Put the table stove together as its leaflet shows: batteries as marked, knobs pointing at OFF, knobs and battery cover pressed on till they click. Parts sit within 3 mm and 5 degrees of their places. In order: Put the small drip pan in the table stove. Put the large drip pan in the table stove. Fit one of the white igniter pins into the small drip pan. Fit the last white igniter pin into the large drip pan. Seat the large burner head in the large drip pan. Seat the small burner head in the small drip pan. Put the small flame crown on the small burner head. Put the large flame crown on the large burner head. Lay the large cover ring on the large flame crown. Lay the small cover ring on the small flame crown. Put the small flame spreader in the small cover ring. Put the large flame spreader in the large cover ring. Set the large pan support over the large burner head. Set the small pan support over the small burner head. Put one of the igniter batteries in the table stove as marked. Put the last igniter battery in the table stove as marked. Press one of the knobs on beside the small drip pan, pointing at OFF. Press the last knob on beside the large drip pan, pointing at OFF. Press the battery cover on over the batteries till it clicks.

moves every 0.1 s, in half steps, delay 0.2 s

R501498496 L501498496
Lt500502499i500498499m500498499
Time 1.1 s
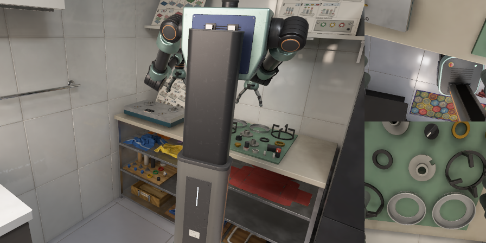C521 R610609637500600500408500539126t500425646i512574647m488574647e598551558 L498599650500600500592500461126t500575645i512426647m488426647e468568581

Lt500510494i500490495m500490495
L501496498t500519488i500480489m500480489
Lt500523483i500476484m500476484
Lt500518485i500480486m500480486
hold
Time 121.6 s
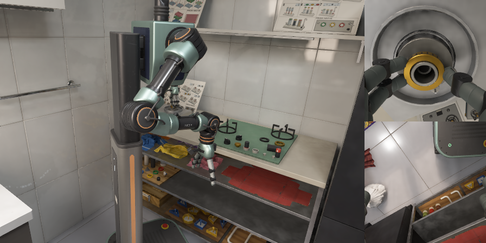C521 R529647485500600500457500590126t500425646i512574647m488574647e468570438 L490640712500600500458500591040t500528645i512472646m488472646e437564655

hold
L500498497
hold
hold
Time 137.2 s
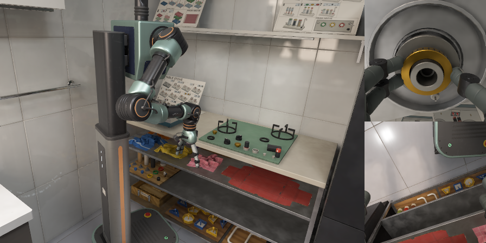C521 R513647518500600500443500582126t500425646i512574647m488574647e460570461 L440641745500600500443500582052t500537645i512468646m488468646e407566674

hold
hold
L498498499t500493499i500506499m500505499
Lt500501500i500501500m500501500
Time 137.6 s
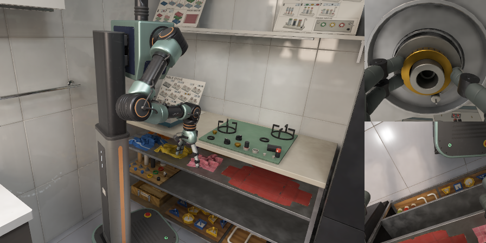C521 R513647518500600500443500582126t500425646i512574647m488574647e460570461 L440642745500600500443500582052t500537645i512468646m488468646e408566674

Lt500502500i500499500m500498500
Lt500502500i500497500m500497500
Lt500503500i500496500m500496500
Lt500507500i500489500m500490500
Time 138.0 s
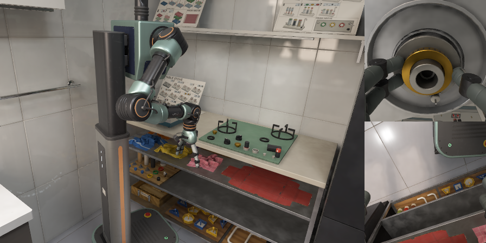C521 R513647518500600500443500582126t500425646i512574647m488574647e460570461 L440642745500600500443500582055t500540645i512468646m488467646e408566674

Lt500515500i500478500m500483500
Lt500512500i500475499m500483500
Li500484499
Li500497500
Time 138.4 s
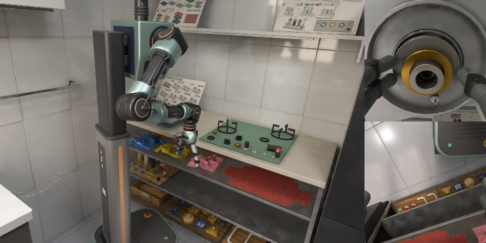C521 R513647518500600500443500582126t500425646i512574647m488574647e460570461 L440642745500600500443500582079t500550646i512453647m488455647e408566674

Li500503500
hold
L500490497
L500476497i500501500
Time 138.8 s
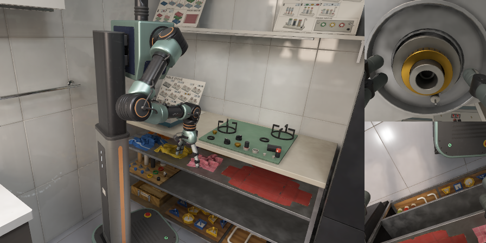C521 R513647518500600500443500582126t500425646i512574647m488574647e460570461 L440642745500600500443500582091t500554646i512445646m488447646e408566674

L501460496
L506448492
L511452486
L518470479500498500500
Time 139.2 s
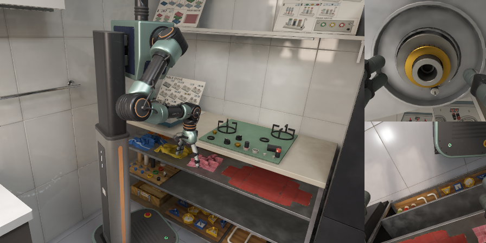C521 R513647518500600500443500582126t500425646i512574647m488574647e460570461 L440637744500600500443500582090t500554646i512446646m488447646e405565674

L516486479
L510496487
hold
hold
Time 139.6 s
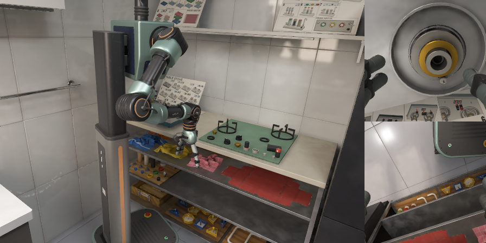C521 R513647518500600500443500582126t500425646i512574647m488574647e460570461 L443631741500600501442499581090t500554646i512446646m488447646e402564674

hold
B501499498
B504496490
B508491479
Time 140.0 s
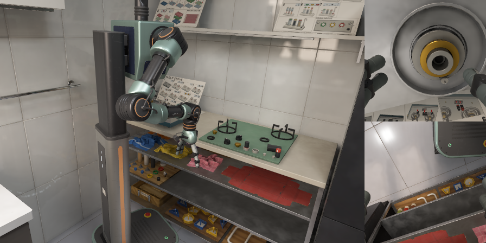C521 R513647518500600500443500582126t500425646i512574647m488574647e460570461 L443631741500600500442500581090t500554646i512446646m488447646e401564674

L504496498500500500500 B512486468
B515481458
B519476448
B522472438
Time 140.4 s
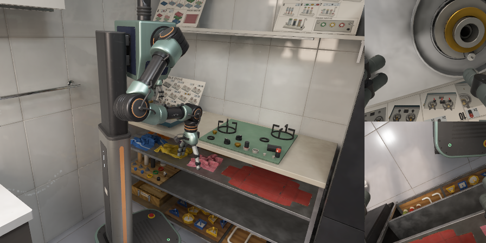C521 R515647512501600500449500586126t500425646i512574647m488574647e460570459 L461631739500600500447500585090t500554646i512446646m488447646e412564675

B525469431
B526467426
B528465422
B528463418
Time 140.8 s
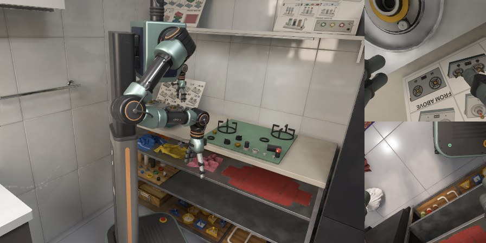C521 R521647495500600500465500594126t500425646i512574647m488574647e457570453 L509631728500600500464500593090t500554646i512446646m488447646e446564674

B529461415
L498496496 B529461415
B529463418
B528463419
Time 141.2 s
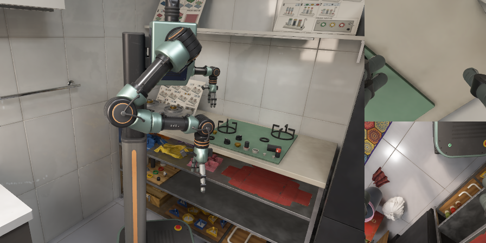C521 R524647472500600500488500599126t500425646i512574647m488574647e451570446 L566632701500600500486500599090t500554646i512446646m488447646e492564663

B526467427
B524469432
B522473438
B518477447
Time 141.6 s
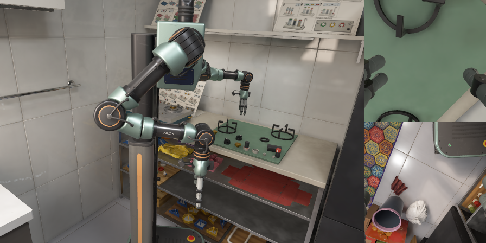C521 R521647449500600500510500600126t500425646i512574647m488574647e445570441 L613631664500600500509500600090t500554646i512446646m488447646e533564643

B515482458
B512486469
B508491479
B503496490
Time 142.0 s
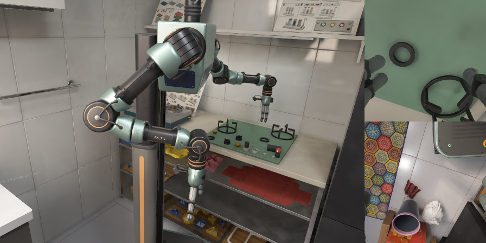C521 R516647435500600500524500597126t500425646i512574647m488574647e439570438 L638631635500600500523500597090t500554646i512446646m488447646e558564624

hold
hold
hold
hold
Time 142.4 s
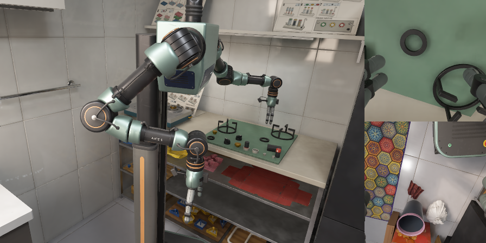C521 R515647433500600500527500596126t500425646i512574647m488574647e438570437 L642631629500600500525500597090t500554646i512446646m488447646e563564619

hold
hold
hold
hold
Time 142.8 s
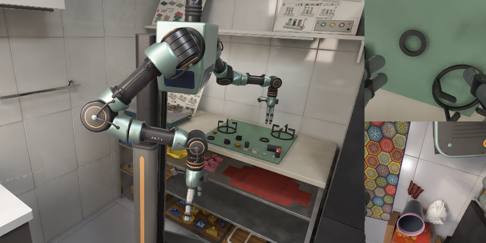C521 R515647433500600500527500596126t500425646i512574647m488574647e438570437 L642631630500600500525500597090t500554646i512446646m488447646e563564619

L496512495
L494528491
L495554484500498500500
L493572480
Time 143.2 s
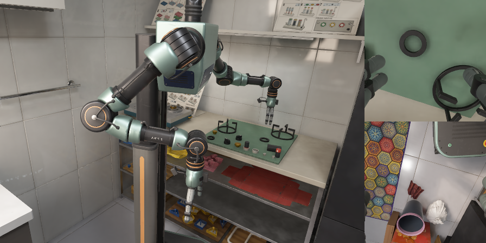C521 R515647433500600500527500596126t500425646i512574647m488574647e438570437 L641633629500600500525500597091t500554646i512446646m488447646e563564618

L491584476500496500500
L492582477
L493562482
L495540486
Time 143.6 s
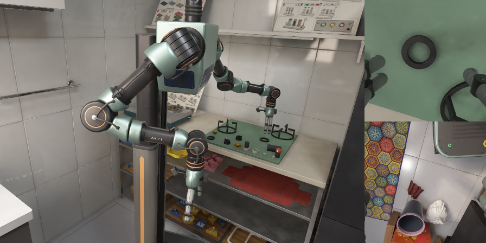C521 R515647433500600500527500596126t500425646i512574647m488574647e438570437 L640649625500600500523500597091t500554646i512446646m488447646e564570612

L495520494
hold
hold
hold
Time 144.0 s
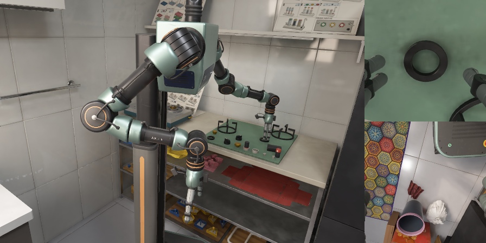C521 R515647433500600500527500596126t500425646i512574647m488574647e438570437 L640656623500600500523500597091t500554646i512446646m488447646e566574607

L500498500500498500500
hold
L497508500t500492500i500509500m500509500
L494524501t500488500i500513500m500512500
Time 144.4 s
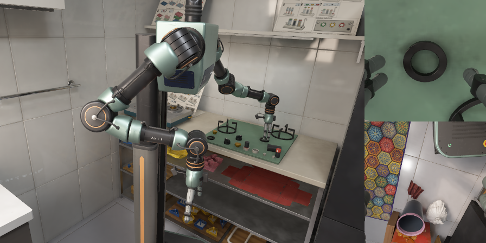C521 R515647433500600500527500596126t500425646i512574647m488574647e438570437 L640656623500600500522500597091t500554646i512446646m488447646e566574607

L494532501497500500500i500513500m500512500
L497526498t500493500i500513500m500512500
L498516499i500512500m500512500
Lt500496500i500512500m500512500
